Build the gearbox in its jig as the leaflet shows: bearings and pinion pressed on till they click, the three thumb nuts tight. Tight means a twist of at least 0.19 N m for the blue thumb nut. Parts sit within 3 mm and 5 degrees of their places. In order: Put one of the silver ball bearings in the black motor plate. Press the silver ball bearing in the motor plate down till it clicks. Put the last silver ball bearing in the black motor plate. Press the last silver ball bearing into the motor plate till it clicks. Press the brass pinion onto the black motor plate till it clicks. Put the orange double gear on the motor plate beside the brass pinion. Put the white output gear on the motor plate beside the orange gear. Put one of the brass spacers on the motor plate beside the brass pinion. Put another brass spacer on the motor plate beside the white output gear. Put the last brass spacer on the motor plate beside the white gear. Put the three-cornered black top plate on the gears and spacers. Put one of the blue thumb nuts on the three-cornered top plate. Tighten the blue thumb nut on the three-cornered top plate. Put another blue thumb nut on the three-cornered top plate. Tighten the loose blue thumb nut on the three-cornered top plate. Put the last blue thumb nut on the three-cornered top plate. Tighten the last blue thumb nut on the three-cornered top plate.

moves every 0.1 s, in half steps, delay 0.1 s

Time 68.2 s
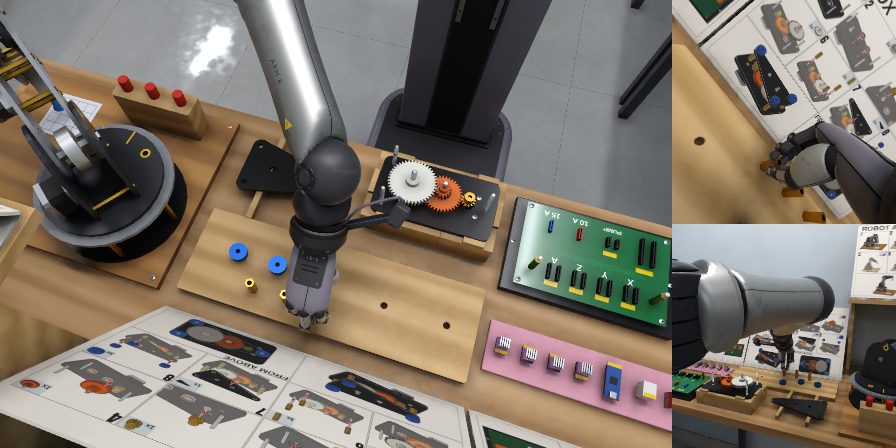C565 R494655292500600500473500404004t513531605i521546606m505549605r492534553e481582382

R505466504m500496498r500500498
R510442506r500500498
R521422513r500500498
R541410526e484448517
R565406538r500501498e485444520
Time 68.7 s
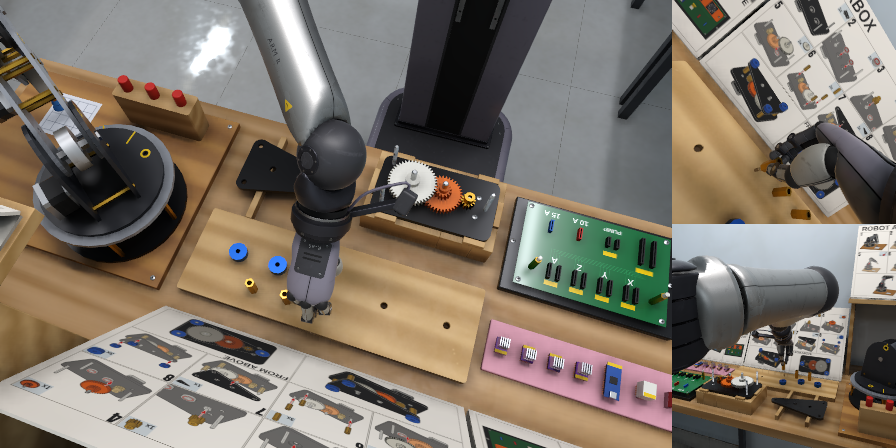C565 R497645293500600500473500404004t513531605i520546606m505549605r492534551e479576384

R589418552e490446518
R606434563e497452512
R618458571e507460503
R623474573e515470495
R626488576e522476488
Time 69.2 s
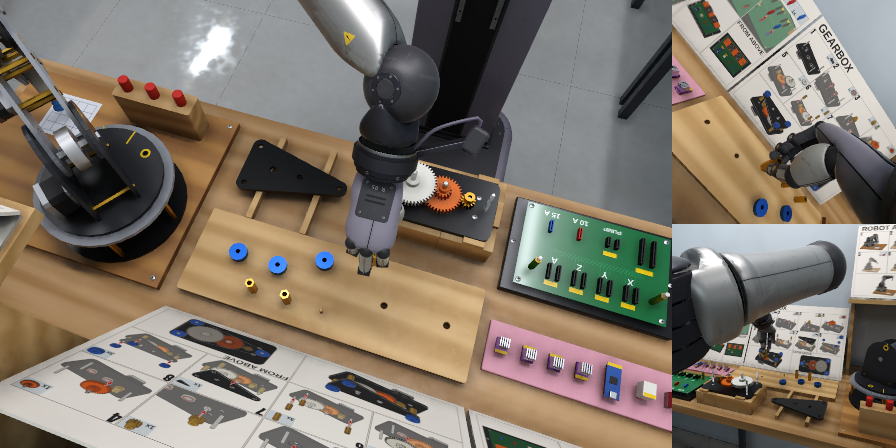C565 R516633305500600500473500404004t513531605i520546606m505549605r492535549e478567386

R626494576e533480479
R625498576e539482475
R622500572e545486471
R611502566e550490469
R597504558e547496470
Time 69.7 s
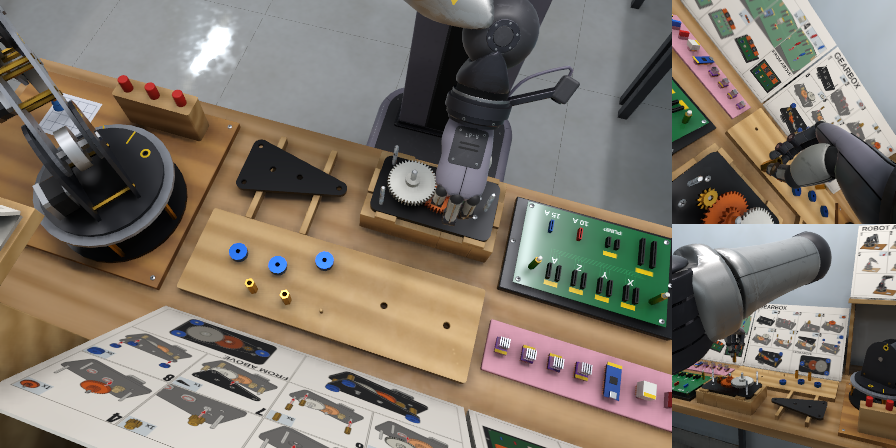C565 R540632320500600499473499404004t513531605i520546606m505549605r492535549e486563381

R576506547
R557508535
R535506521
hold
hold
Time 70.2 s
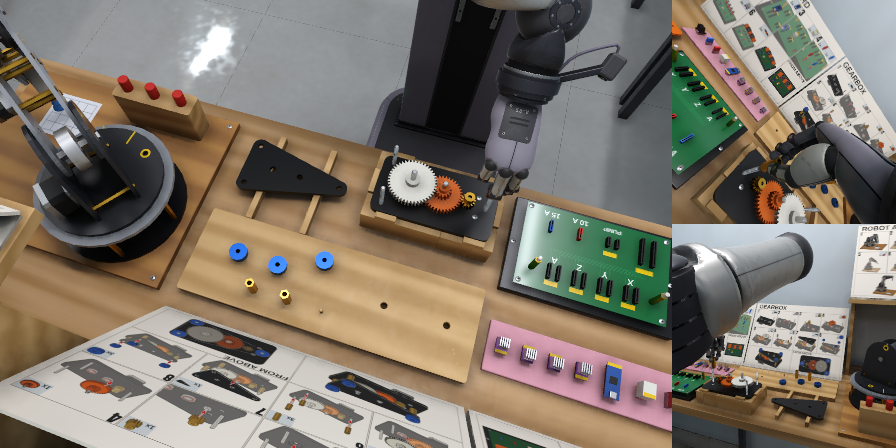C565 R551634326500600500473500404004t513531605i520546606m505549605r492535549e492563378

hold
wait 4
R501502503496500500500
R502504505489500500500
R502506505
R502508505
